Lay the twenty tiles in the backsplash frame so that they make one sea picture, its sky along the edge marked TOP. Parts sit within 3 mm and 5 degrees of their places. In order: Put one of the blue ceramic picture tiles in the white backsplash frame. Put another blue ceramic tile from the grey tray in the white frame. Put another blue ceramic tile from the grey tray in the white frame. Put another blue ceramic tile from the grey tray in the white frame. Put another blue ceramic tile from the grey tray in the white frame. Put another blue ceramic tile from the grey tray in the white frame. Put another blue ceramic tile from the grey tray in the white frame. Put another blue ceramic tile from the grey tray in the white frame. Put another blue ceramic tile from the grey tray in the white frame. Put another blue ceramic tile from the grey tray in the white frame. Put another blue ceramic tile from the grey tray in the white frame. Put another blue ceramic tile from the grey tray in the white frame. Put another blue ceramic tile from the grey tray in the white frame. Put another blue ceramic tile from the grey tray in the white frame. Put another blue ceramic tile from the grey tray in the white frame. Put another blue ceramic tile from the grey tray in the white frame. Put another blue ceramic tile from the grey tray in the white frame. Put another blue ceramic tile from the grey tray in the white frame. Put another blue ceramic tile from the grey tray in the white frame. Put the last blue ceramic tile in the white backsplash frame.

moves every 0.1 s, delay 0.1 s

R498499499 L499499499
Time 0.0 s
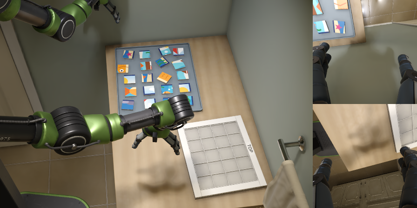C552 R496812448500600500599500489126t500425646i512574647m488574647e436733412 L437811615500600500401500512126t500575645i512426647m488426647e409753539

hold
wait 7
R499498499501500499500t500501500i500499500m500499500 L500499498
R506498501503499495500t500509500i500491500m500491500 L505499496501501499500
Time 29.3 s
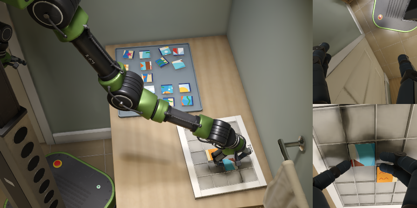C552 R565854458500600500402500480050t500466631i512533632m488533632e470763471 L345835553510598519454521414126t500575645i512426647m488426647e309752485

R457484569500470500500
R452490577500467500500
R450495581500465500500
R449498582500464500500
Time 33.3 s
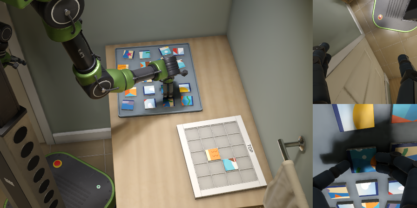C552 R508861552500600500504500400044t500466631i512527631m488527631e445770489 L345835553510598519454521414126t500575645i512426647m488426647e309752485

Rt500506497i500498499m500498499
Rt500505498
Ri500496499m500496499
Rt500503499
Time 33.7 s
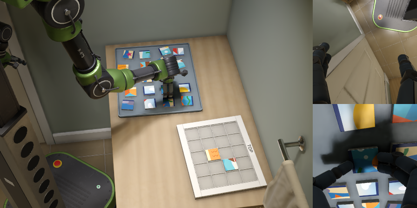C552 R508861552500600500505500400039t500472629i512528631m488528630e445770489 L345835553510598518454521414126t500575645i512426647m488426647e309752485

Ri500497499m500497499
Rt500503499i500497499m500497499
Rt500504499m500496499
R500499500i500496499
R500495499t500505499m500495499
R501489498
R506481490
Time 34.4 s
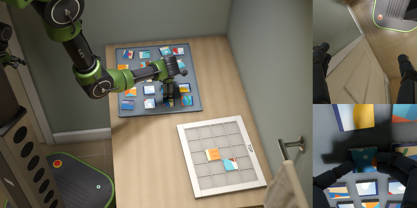C552 R508860552500600500505500400038t500472629i512527630m488527630e444770489 L345835553510598519454521414126t500575645i512426647m488426647e309752485

R513475480500499500500
R524473462500498500500
R535473446500497500500
R544478432499496500500
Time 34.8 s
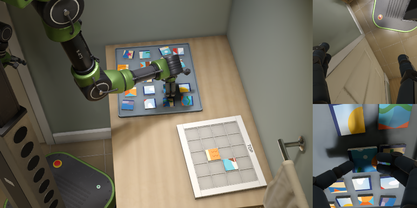C552 R512854547500600500505500400038t500472629i512527630m488527631e443771487 L345835553510598518454521414126t500575645i512426647m488426647e309752485

R550484424499495500500
R552491419499495500500
R553497418499494500500
R551503420499495500500
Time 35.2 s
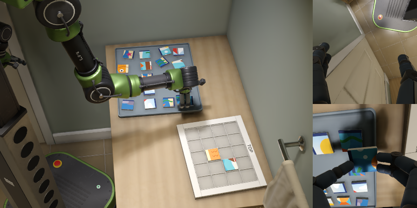C552 R526848525500600500510500400038t500472629i512527630m488527631e448770484 L345835553510598519454521414126t500575645i512426647m488426647e309752485

R548508425499495499500
R539512437500496499500
R529513453
R517511471500498500500
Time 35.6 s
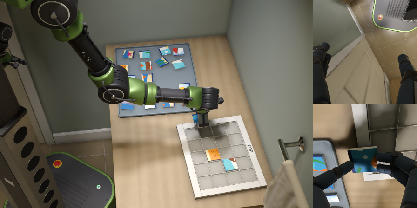C552 R541851502500600500515500401038t500472629i512527630m488527631e462766481 L345835553510598519454521414126t500575645i512426647m488426647e309752485

R509507485499499500500
hold
hold
hold
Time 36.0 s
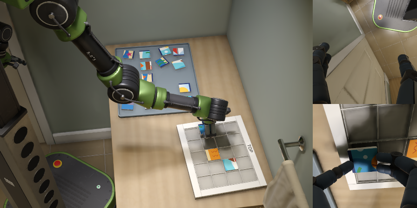C552 R546854494500600500517500401038t500472629i512527630m488527631e470763478 L345835553510598519454521414126t500575645i512426647m488426647e309752485

hold
R501500499
R502502499
R502503499
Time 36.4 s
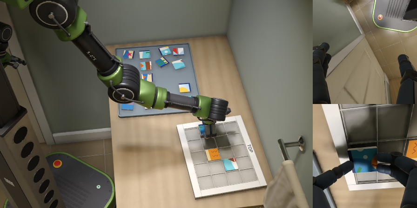C552 R546854494500600500517500401038t500472629i512527630m488527631e470763478 L345835553510598519454521414126t500575645i512426647m488426647e309752485

R501505499
R500506500
R499507500
R499506500
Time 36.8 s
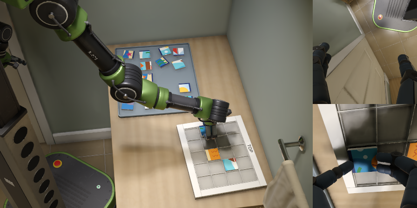C552 R547856494500600499517500401038t500472629i512527630m488527631e472762478 L345835553510598519454521414126t500575645i512426647m488426647e309752485

R499505500t500505498i500497499m500497499
R499503500t500502500i500499500m500499500
Rt500499500i500501500m500501500
Rt500497500i500502500m500502500
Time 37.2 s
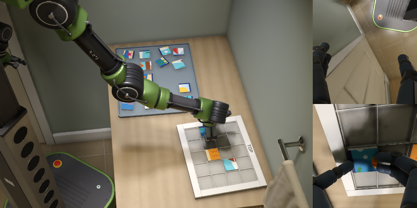C552 R547858494500600500517500401038t500472629i512527631m488527631e473762478 L345835553510598519454521414126t500575645i512426647m488426647e309752485

Ri500503500m500503500
hold
hold
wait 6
R498494501
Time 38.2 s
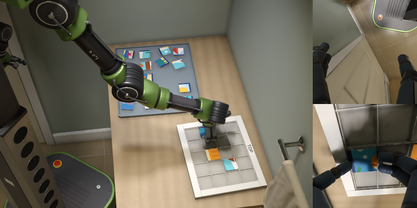C552 R547858494500600500517500401043t500469629i512530631m488530631e473762478 L345835553510598519454521414126t500575645i512426647m488426647e309752485

R496489502t500498501i500502500m500502500
R491483508500501500500
R483478516
R468477531500502500500t500499500
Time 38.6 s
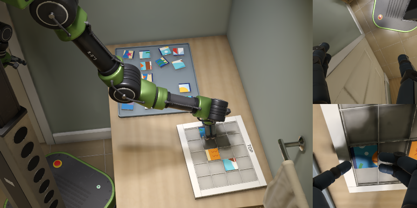C552 R545855495500600500516500401046t500468630i512531631m488531631e471763479 L345835553510598519454521414126t500575645i512426647m488426647e309752485

R455478545500503500500
R443484556500503500500
R437490562500503500500
R433495565501503500500
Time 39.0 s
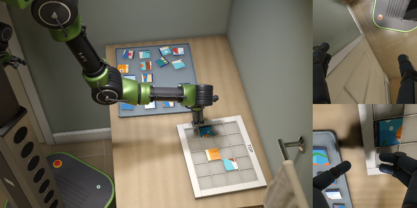C552 R532849509500600499514499401047t500467630i512532631m488532631e455769481 L345835553510598519454521414126t500575645i512426647m488426647e309752485

R432497566501504500500
R432499567501504500500
R432499567501504500500
R432500567501504500500
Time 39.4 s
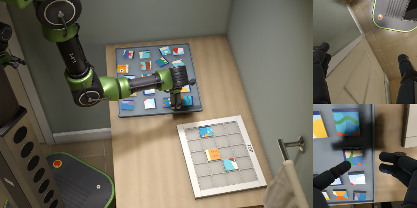C552 R512848530500600499510499400047t500467630i512532631m488532631e437772482 L345835553510598519454521414126t500575645i512426647m488426647e309752485

R432500567501504500500
R432500567501504500500
R433500567502503500500
R433501567502503500500
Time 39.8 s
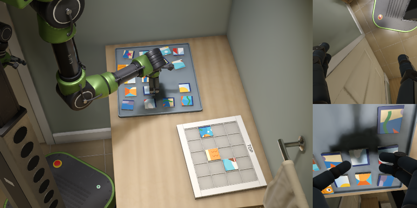C552 R491848550500600498505498400047t500467630i512532631m488532631e429772478 L345835553510598519454521414126t500575645i512426647m488426647e309752485

R433503567502503500500
R435508566501504500500
R439512562
R449515551501503500500
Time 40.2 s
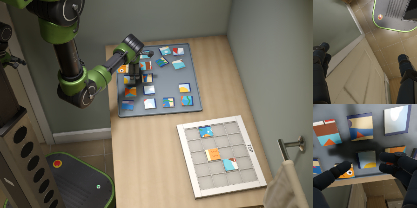C552 R473849568501600499502499400047t500467630i512532631m488532631e431772480 L345835553510598519454521414126t500575645i512426647m488426647e309752485

R461516539
R476513524
R488509512501501501500
hold
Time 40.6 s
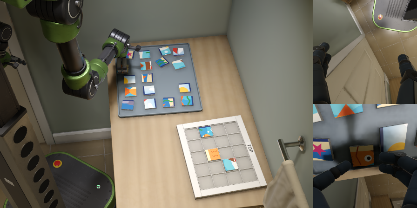C552 R460853582501600499500499400047t500467630i512532631m488532631e433772487 L345835553510598518454521414126t500575645i512426647m488426647e309752485

R499502501
hold
hold
hold
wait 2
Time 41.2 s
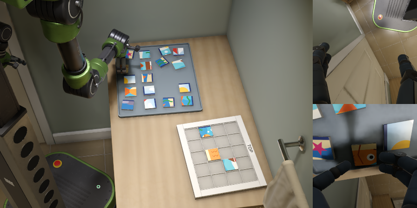C552 R459855584500600500499500400047t500467630i512532631m488532631e433772488 L345835553510598518454521414126t500575645i512426647m488426647e309752485

R501500499
hold
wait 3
R499506498
R499512497
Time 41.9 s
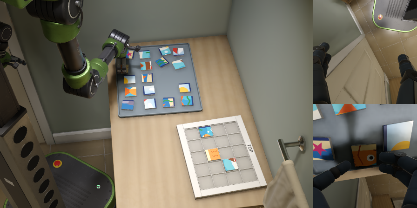C552 R459855584500600500499500400047t500467630i512532631m488532631e433772488 L345835553510598518454521414126t500575645i512426647m488426647e309752485

R499515497
R500514498
R500510499
R500507500
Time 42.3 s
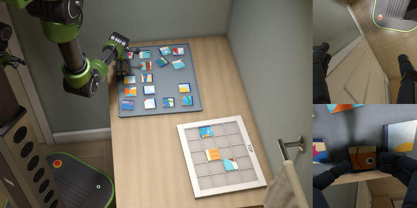C552 R459859583500600500499500400047t500467630i512532631m488532631e434771489 L345835553510598518454521414126t500575645i512426647m488426647e309752485

R500504500
hold
hold
Rt500504500i500496500m500496500
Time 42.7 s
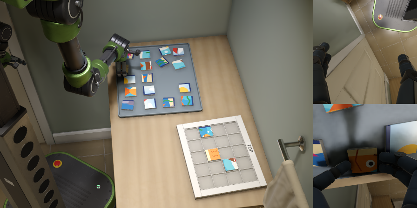C552 R459861583500600500499500400047t500467630i512532631m488532631e434771490 L345835553510598518454521414126t500575645i512426647m488426647e309752485

Rt500511500i500489500m500489500
Rt500502499i500498499m500498499
Rt500501498i500499499m500499499
Rt500500498
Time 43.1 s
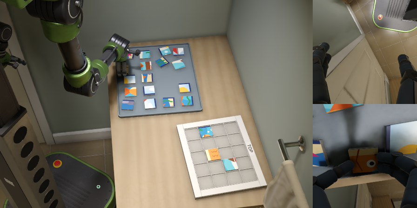C552 R459860583500600500499500400037t500473630i512528631m488528631e434771490 L344835553510598519454521414126t500575645i512426647m488426647e309752485

Rt500505498i500495499m500495499
Rt500506499
Rt500506499i500494499
Rm500495499
hold
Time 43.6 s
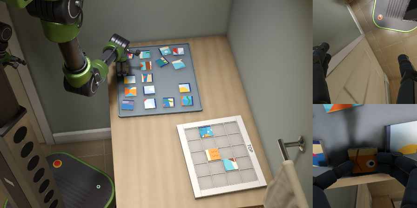C552 R459860583500600500499500400038t500472629i512527630m488527631e434771490 L345835553510598518454521414126t500575645i512426647m488426647e309752485

hold
R500495499500500499500
R501489498501498499500
R506481492501492498500
R514476482501484497500
R527474468501472495500
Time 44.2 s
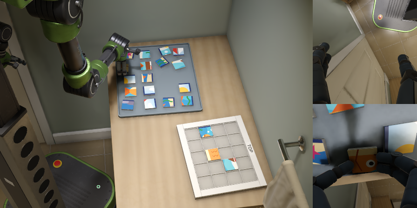C552 R459858583501600501501501400037t500472629i512527630m488527631e433772488 L345835553510598518454521414126t500575645i512426647m488426647e309752485

R539474455501460494500
R548479445500449493500
R554484439500441492500
R558490435499437491500
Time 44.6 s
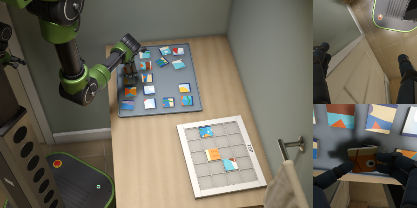C552 R470850571506600502536499407037t500472629i512527630m488527631e431772481 L344835553510598518454521414126t500575645i512426647m488426647e309752485

R560494433498435490500
R560497432496434490500
R560499431493435490500
R560499430491435490500
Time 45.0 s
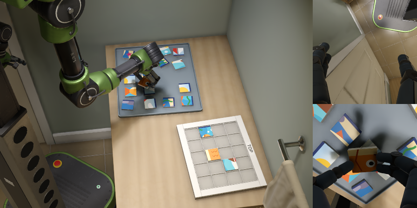C552 R488848550515599508586491451037t500472629i512527630m488527631e433772481 L345835553510598519454521414126t500575645i512426647m488426647e309752485

R560499429490436491500
R560499429488436492500
R560499429487436493500
R560499429485436495500
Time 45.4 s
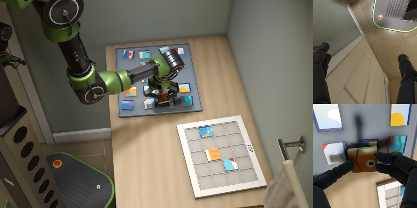C552 R507848529519597512596479518037t500472629i512527630m488527631e440771485 L345835553510598518454521414126t500575645i512426647m488426647e309752485

R560499429484436497500
R561499429484436500500
R561501430484436501500
R559504431485438503500
